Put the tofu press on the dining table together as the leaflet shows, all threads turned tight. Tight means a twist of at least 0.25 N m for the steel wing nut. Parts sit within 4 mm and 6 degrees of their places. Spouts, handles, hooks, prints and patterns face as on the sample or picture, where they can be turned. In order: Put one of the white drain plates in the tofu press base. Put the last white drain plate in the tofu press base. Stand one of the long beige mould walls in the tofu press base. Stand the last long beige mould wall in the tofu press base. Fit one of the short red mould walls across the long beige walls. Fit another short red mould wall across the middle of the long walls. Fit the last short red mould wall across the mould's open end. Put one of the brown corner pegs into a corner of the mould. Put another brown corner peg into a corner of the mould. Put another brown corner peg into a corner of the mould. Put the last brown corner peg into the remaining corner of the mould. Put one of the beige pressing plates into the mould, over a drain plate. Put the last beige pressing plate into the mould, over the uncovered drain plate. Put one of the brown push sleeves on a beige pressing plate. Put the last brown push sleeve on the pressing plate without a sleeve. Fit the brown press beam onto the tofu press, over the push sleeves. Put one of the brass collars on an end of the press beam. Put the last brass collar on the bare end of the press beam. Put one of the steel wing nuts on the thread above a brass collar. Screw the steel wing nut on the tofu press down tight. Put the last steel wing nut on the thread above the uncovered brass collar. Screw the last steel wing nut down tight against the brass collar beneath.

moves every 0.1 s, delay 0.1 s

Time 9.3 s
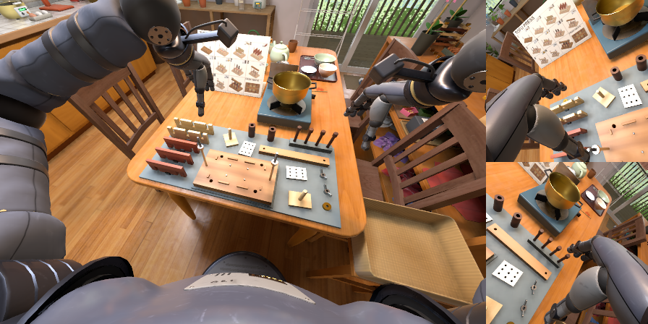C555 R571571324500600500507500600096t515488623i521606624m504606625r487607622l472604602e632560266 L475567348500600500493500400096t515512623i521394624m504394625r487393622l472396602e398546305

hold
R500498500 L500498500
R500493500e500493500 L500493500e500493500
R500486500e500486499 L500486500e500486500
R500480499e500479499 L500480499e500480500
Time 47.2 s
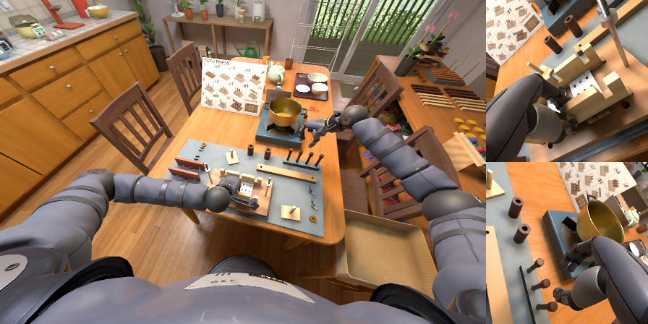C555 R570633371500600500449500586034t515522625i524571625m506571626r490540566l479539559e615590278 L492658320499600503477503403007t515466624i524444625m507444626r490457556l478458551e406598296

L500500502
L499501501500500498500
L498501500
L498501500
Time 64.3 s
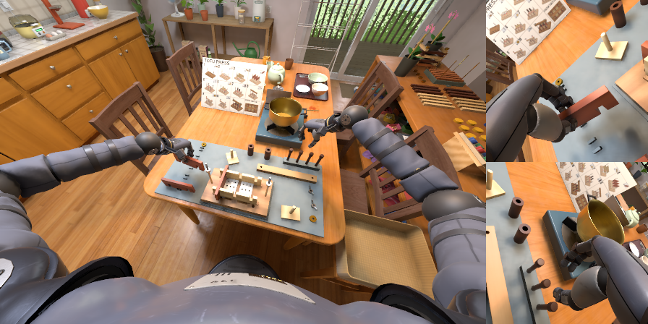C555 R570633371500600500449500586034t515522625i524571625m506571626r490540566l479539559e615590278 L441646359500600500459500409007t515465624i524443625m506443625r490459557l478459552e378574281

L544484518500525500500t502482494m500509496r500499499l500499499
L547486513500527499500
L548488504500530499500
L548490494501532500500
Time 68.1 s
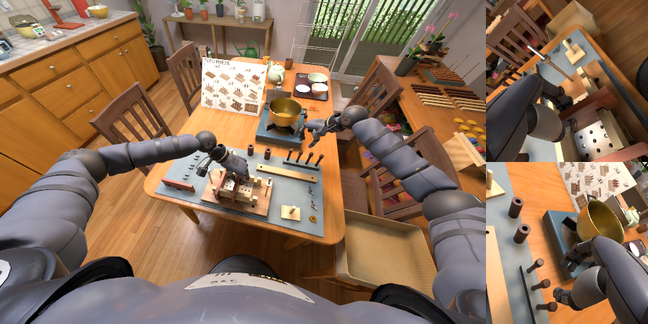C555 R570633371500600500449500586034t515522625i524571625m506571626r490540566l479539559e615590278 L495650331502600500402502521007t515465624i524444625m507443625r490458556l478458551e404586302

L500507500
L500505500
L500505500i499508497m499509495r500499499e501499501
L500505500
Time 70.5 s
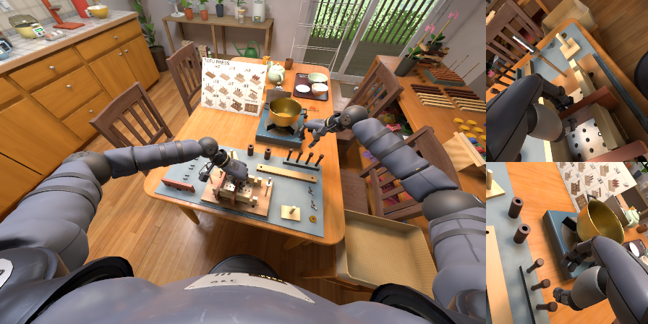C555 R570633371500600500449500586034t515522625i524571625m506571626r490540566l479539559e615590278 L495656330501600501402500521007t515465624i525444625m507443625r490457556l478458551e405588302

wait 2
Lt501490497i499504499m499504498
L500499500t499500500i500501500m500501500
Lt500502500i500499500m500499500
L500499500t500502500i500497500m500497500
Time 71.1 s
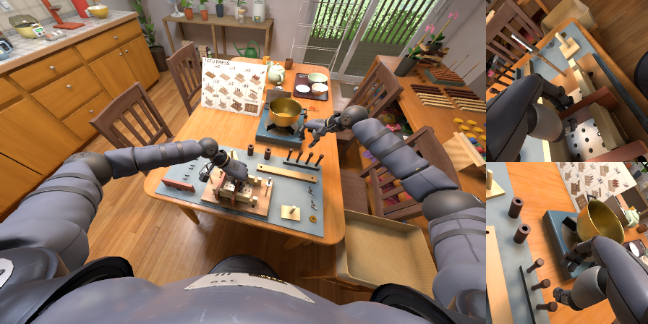C555 R570633371500600500449500586034t515522625i524571625m506571626r490540566l479539559e615590278 L495657330501600501402500521008t515466625i525443626m506443625r490457556l478458551e405588302

L500497500t500503500i500496500m500496500
L500493500t500507500i500491500m500492500r500501502l500501501
L500484500t501508500i500490500m500491500r500502506l501502505
L499474499500499500500i499492500r500501504l500502503
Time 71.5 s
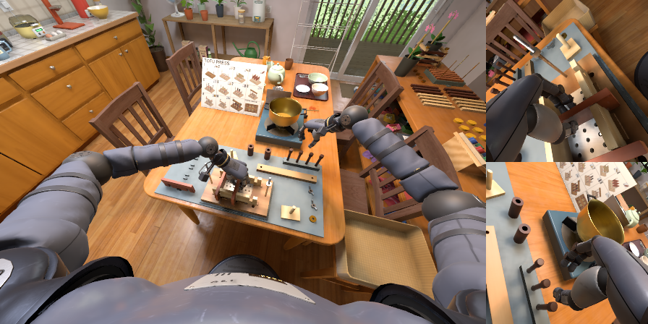C555 R570633371500600500449500586034t515522625i524571625m506571626r490540566l479539559e615590278 L495655331501600501402500521017t514470625i525439625m506438625r490457556l478458551e405587302

L494468496500496500500t501502500r500503504l501502505
L486468493500492499500r500501505l500500503e478481493
L474473488499486498500
L464479484499480497500l500500502
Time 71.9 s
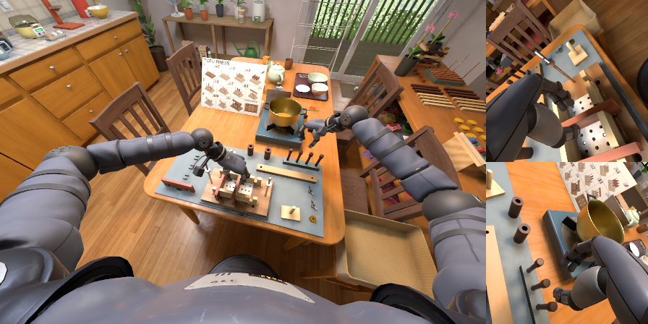C555 R570633371500600500449500586034t515522625i524571625m506571626r490540566l479539559e614590278 L492643329501600501401501515030t515476625i524431625m506431625r490461562l478460556e398581300

L455486484500475497500r500500502
L450493485500471496500r500500501
L449499489500469496500l501500501
L448503494501469496500
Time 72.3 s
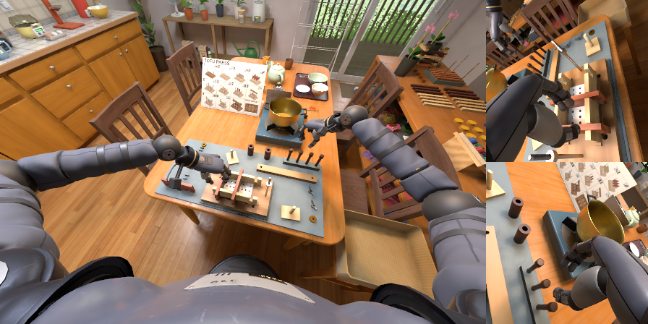C555 R570633371500600500449500586034t515522625i524571625m506571626r490540566l479539559e615590278 L474636322505600503403506478030t515476625i524431625m506431625r490460566l478460558e378574282

L448506500501469496500
L449509505502469497500l500501501
L450511511503470497500
L452513516503470497500
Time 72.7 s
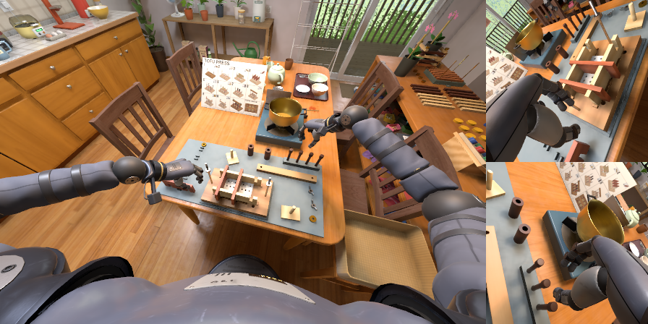C555 R570633371500600500449500586034t515522625i524571625m506571626r490540566l479539559e615590278 L451638322509599508424512436030t515475625i524431625m506431625r490460566l479461559e367566260

L455516520503471498500
L458519522503473498500
L464523522503477499500
L473526520502482499500
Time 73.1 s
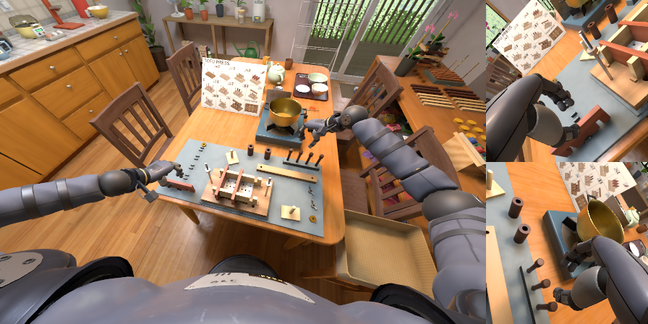C555 R570633371500600500449500586034t515522625i524571625m506571626r490540566l479539559e615590278 L431645330507598516458518411030t515475625i524431625m506431625r490460566l479461560e365563253

L484525513502489499500
L493521506501495500500
L498512501
hold
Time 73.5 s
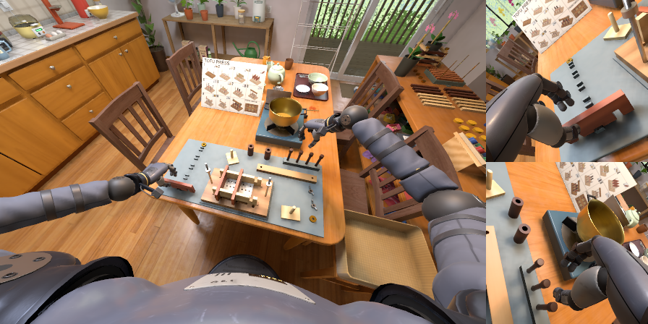C555 R570633371500600500449500586034t515522625i524571625m506571626r490540566l479539559e615590278 L422656336506598520475520405030t515475625i524431625m506431625r490460566l479461560e366570255

L501500500
L501500500
L500501500t500495500i500505500m500503501
L500507500t500494500m500504501
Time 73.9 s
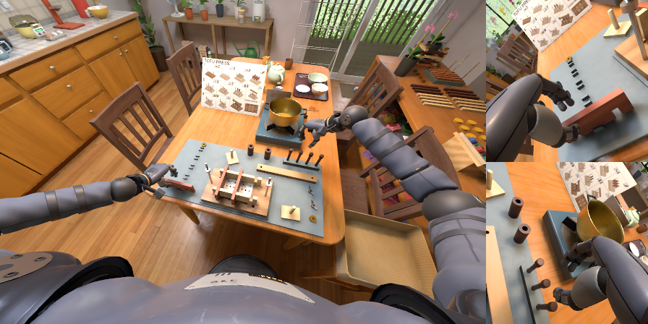C555 R570633371500600500449500586034t515522625i524571625m506571626r490540566l479539559e615590278 L422657336505598520475520405030t515475625i524431625m506431625r490460566l479461560e366571255

L500513501t500494500i500506500m500505500e503506506
L500515501t500495500i500506500m500506500
L500513502501499500500t500495500i500506500m500506500
L501509500t500495500i500506500m500505500
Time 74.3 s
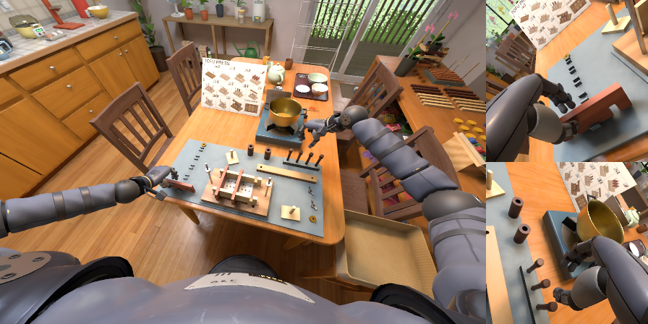C555 R570633371500600500449500586034t515522625i524571625m506571626r490540566l479539559e615590278 L422661336505598520475520405017t515469625i524437626m506436625r490460566l479461560e367573257

Lt499495500i500506500m500506500
Lt499499500i500501500m500506500
Lt500495499i499503499m500502499
Lt501487496i499506498m500504497r500499498l500499498
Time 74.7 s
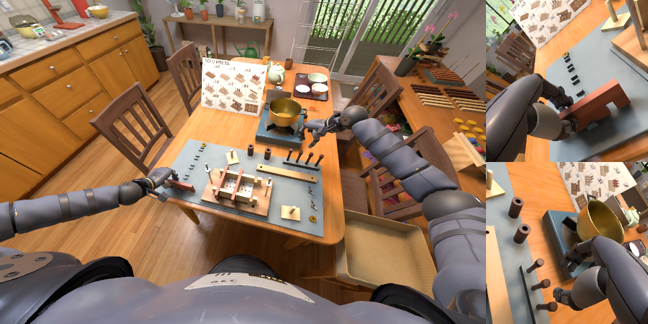C555 R570634371500600500449500586034t515522625i524571625m506571626r490540566l479539559e615590278 L422664336505598520476521405010t515467625i524442626m506442626r490460566l479461560e368575257

Lt502480492i498509496m499506495r500500497l501500497
Lt502480492i498510496m499508495l501499497
Lt502480492i498511496m499510495r500500497l501499497
Lt503481493r500500497
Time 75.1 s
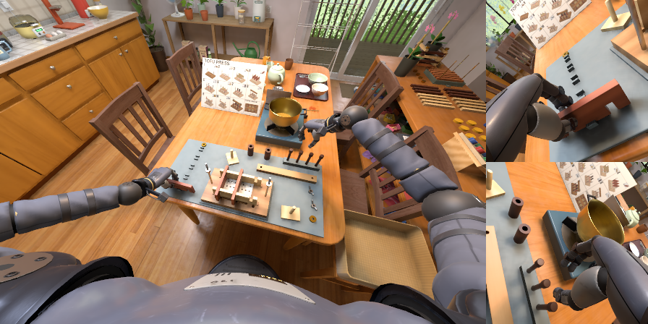C555 R570634371500600500449500586034t515522625i524571625m506571626r490540566l479539559e615590278 L422664336505598520476521405007t515464624i524443625m506442625r490460563l479461557e368575257

Lm500510496l500500498
L500498500r500500497l500500498
L500489499
L502479497500501500500t502480493r500499497l500499498
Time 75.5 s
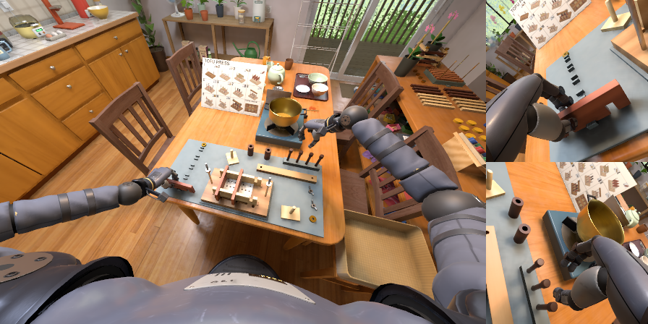C555 R570634371500600500449500586034t515522625i524571625m506571626r490540566l479539559e615590278 L422664336505598520476521405007t515464624i524443626m507442625r490460560l479460554e368575257

L508474489500504500500
L515474480500508500500
L523476471500513500500t503480493r499499499l500499498
L529479466500516500500
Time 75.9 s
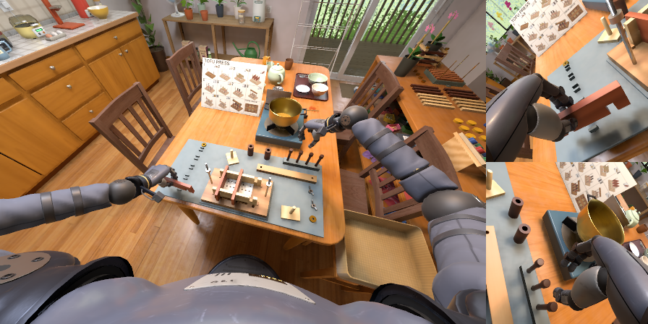C555 R570634371500600500449500586034t515522625i524571625m506571626r490540566l479539559e615590278 L426653332506598520470521407007t515465624i524443626m507442625r490459557l479459552e366567254

L534482464499518500500
L537484465499520500500r500499499
L540486470500522500500
L543487474500523499500
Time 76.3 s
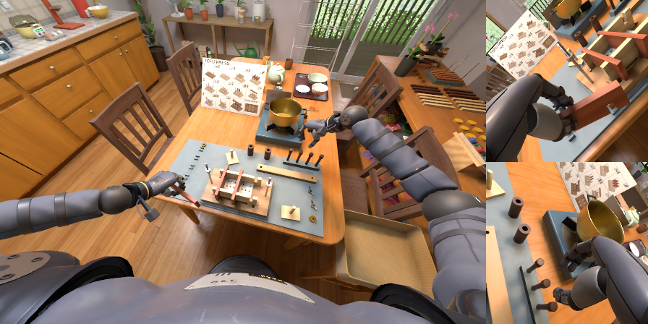C555 R570634371500600500449500586034t515522625i524571625m506571626r490540566l479539559e615590278 L441645316511598517446520418007t515465625i524443626m507443625r490458557l478458551e364562250

L546488479499524499500
L548489485500525500500
L551490492500525500500e513519538
L552490499500526500500e520518549
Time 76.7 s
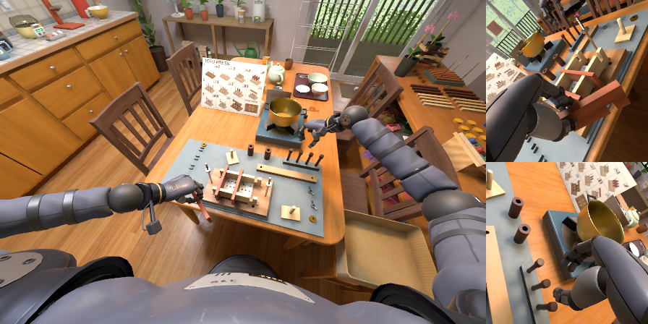C555 R570633371500600500449500586034t515522625i524571625m506571626r490540566l479539559e615590278 L461640307516598512421521443007t515465625i524443626m507443625r490458556l478458551e366568257

L551491508500526500500
L550493514499525500500
L548494520499523500500
L546495525500522500500
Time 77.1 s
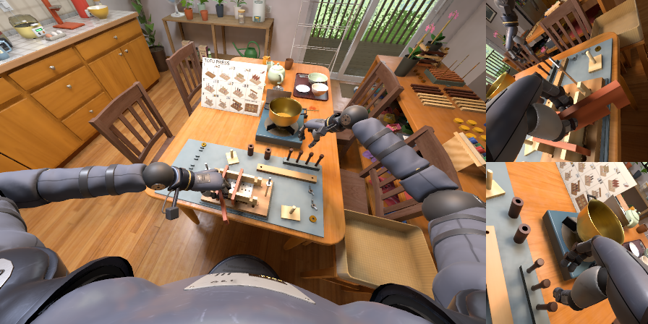C555 R570633371500600500449500586034t515522625i524571625m506571626r490540566l479539559e615590278 L484636310520598505405520477007t515465625i524443626m507443625r490458556l478458551e378574281

L545496529500521500500
L542498531500519500500
L536502530500516499500
L529506526500513499500
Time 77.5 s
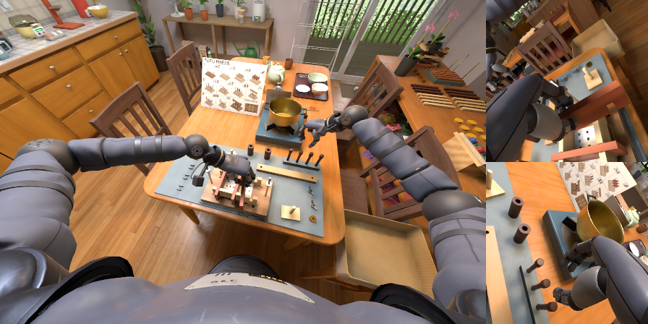C555 R570633371500600500449500586034t515522625i524571625m506571626r490540566l479539559e615590278 L503634322519598498402519508007t515465625i524443626m507443625r490458556l478458551e398576302

L518509517500508499500
L508511508500504499500
L502508502t504479492r500499500
L500502500501500500500
